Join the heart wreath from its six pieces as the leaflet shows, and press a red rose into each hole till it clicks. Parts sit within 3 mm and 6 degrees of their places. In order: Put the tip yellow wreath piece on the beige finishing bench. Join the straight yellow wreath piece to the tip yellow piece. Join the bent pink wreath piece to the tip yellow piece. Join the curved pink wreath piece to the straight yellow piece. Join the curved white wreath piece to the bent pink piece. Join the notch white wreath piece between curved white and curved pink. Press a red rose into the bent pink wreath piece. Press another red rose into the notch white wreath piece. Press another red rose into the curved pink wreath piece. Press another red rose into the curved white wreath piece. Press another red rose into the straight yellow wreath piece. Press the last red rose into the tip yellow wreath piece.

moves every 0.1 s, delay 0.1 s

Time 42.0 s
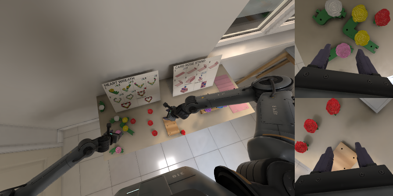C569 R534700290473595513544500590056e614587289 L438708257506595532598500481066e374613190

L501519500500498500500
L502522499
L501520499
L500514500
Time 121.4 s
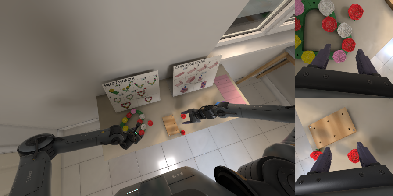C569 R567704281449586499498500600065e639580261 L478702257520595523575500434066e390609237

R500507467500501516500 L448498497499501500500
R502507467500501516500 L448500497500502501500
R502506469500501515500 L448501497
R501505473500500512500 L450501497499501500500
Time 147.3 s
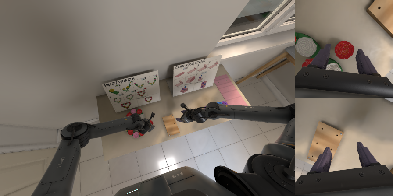C569 R561700288478596518564500577065e637587263 L503718275520596521572500431066e419619251

L500502500
L500501500
hold
hold
L500500500499500500460
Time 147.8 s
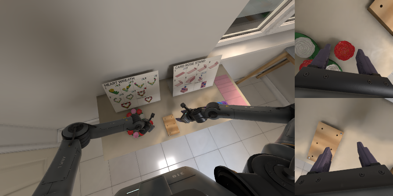C569 R561700288478596518564500577065e637587263 L503719275520596521572500431066e420620250

L500500500499500500460
L500500500500500500460
hold
L500500500500500500460
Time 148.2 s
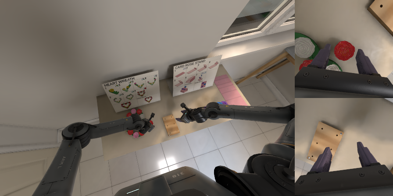C569 R561700288478596518564500577065e637587263 L503719275520596521572500431063e420620250

L500500500500500500460
L500498500500500500490
L499489500500501500490
L497478500500503500490
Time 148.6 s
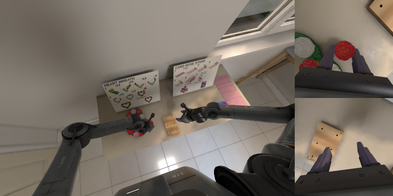C569 R561700288478596518564500577065e637587263 L503719275520596521572500431044e420620250

L487471498500507500500
L474471496500511500500
L461481494500512500500
L453493493500513500500
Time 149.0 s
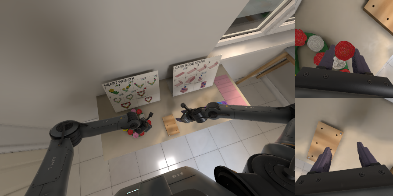C569 R561700288478596518564500577065e636587263 L497708274522596519564500423044e411612252

L450499492500513500500
L449501492500513500500
L449501492499513500500
L449500492499513499500
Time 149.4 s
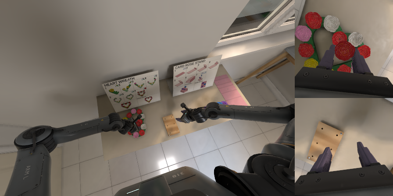C569 R561700288478596518564500577065e637587263 L475706271525596515548501412044e392603244

L449500492500513499500
L449501492500512500500
L452501493500512500500
L456500494500511500500
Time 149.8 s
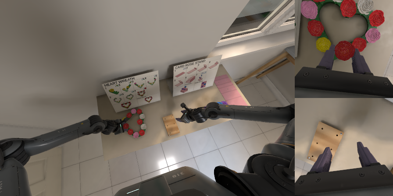C569 R561700288478596518564500577065e637587263 L452706267528596509530500404044e378595233

L465500495500509500500
L475500496500506500500
L485500498500503501500
L492500499500502501500
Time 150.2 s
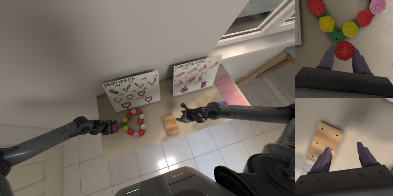C569 R561700288478596518564500577065e637587263 L436706265530595505516500401044e372590225

hold
L499501500
hold
hold
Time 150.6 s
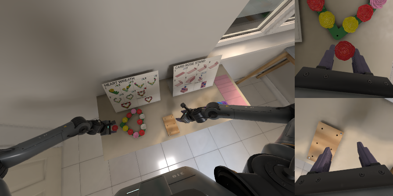C569 R561700288478596518564500577065e637587263 L434706265529596505514501401044e372589224

L507502506e505500510
L513504513
L515507517
L514510515
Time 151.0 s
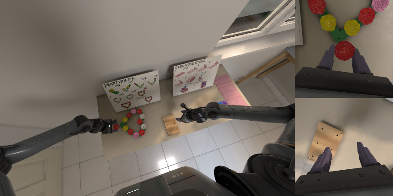C569 R561700288478596518564500577065e637587263 L437707268529596505514500401044e374590228

L509513509
L504515505500500500500
L501514501
L500511500
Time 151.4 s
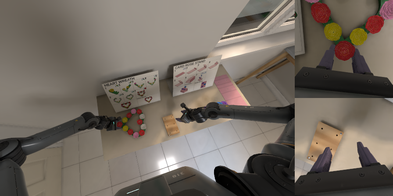C569 R561700288478596518564500577065e636587263 L441713272529596504514500401044e379595234

L500508500
L500505500
hold
hold
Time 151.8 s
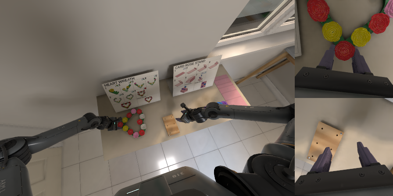C569 R561700288478596518564500577065e637587263 L441716272529596504514500401044e380597234

hold
L500501500
L500502500
L500503500
L500503500
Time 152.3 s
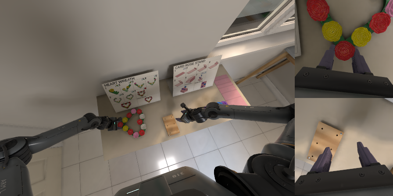C569 R561700288478596518564500577065e637587263 L441717272529596504514500401044e381597234

hold
hold
hold
L500503500
L500505500
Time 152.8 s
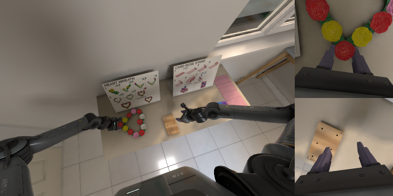C569 R561700288478596518564500577065e637587263 L441718272529596504514500401044e381598234

L500505499
L500506499
L500507499
L500508499
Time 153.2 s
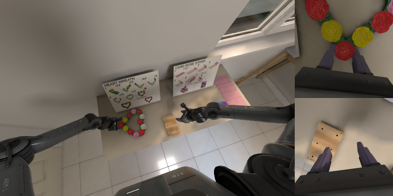C569 R561700288478596518564500577065e637587263 L441719273530595504514500401044e381598234

hold
hold
L500502500500500500500
L500498500
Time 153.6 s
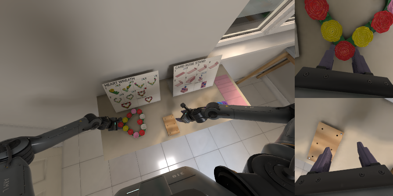C569 R561700288478596518564500577065e637587263 L441719272530595505514500401044e381599234

L500497500
hold
hold
hold
L500502500
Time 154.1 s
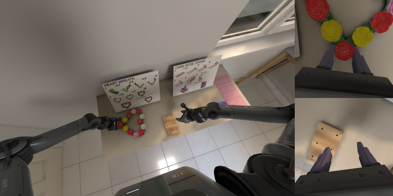C569 R561700288478596518564500577065e637587263 L441718272530595505514500401044e381598234

R500500500 L500503500
hold
L500501500
hold
hold
L500501500500500500522
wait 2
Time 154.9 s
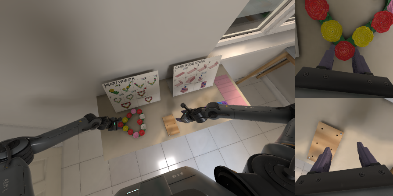C569 R561700288478596518564500577065e637587263 L441719272530595505514500401044e381598234

hold
hold
hold
hold
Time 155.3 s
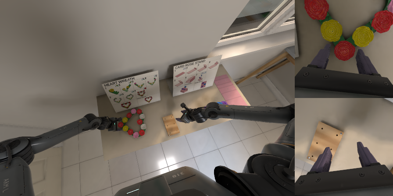C569 R561700288478596518564500577065e637587263 L441719272530595505514500401066e381599234

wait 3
L500490500500499500500
L500480499500498500500
L499470497500495501500
L499463492500491500500
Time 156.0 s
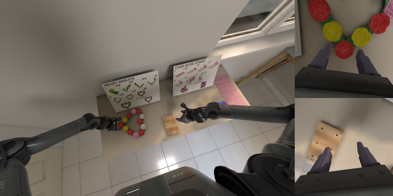C569 R561700288478596518564500577065e637587263 L441715272530595505516500401066e379596233

L499462484499490500500
L499467474499490501500
L499475466500489501500
L499484459499489500500e485491468
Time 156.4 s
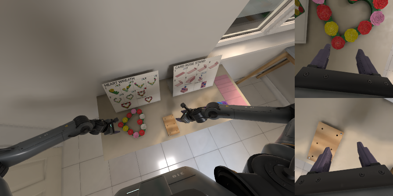C569 R561700288478596518564500577065e637587263 L440699265528596509530501405066e371588224

L498493459499490500500e488495469
L498498464500491500500e491498470
L499500471500493500500
L500500479499495500500
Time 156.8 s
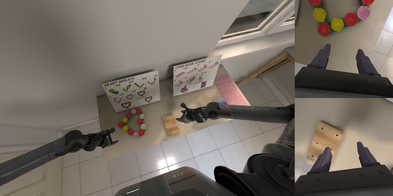C569 R561700288478596518564500577065e637586263 L439694248526596513545500410066e365585209

L500500488
L500500494
L500500497500500500500
hold
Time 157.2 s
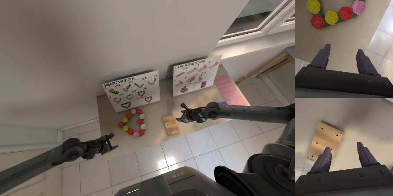C569 R561700288478596518564500577065e637587263 L439694242525596514549500413066e364585204

hold
hold
hold
hold
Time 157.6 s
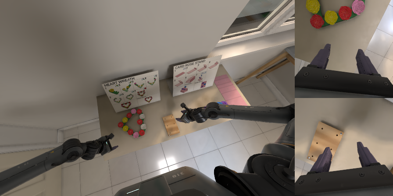C569 R561700288478596518564500577065e637587263 L439694241525596514549500413066e364585204

hold
hold
hold
hold
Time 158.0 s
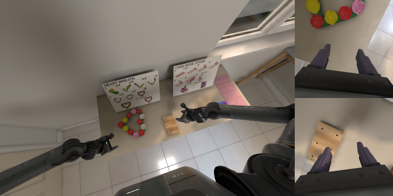C569 R561700288478596518564500577065e637587263 L439694242525596514549500413066e364585204

done
